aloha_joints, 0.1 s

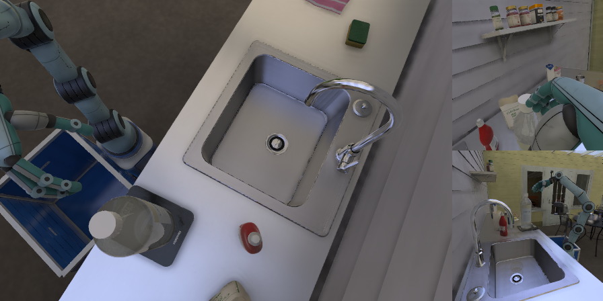R joints 117 -18 -5 76 17 68 40, 172 -389 459, 40 -60 -69, -77 -63 10, 94, tips 18 0 148, 25 112 149, 5 111 149, -15 112 145, -33 113 127. Camera 250 -680 944, 22 18 -96, 65 -76 1
[2.045, -0.319, -0.085, 1.328, 0.291, 1.194, 0.696, 0.82, 0.018, 0.000, 0.148, 0.025, 0.112, 0.149, 0.005, 0.111, 0.149, -0.015, 0.112, 0.145, -0.033, 0.113, 0.127]

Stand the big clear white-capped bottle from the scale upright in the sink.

[2.047, -0.221, -0.090, 1.229, 0.153, 1.211, 0.898, 0.82, 0.018, 0.001, 0.148, 0.025, 0.112, 0.149, 0.005, 0.111, 0.149, -0.015, 0.113, 0.145, -0.033, 0.113, 0.127]
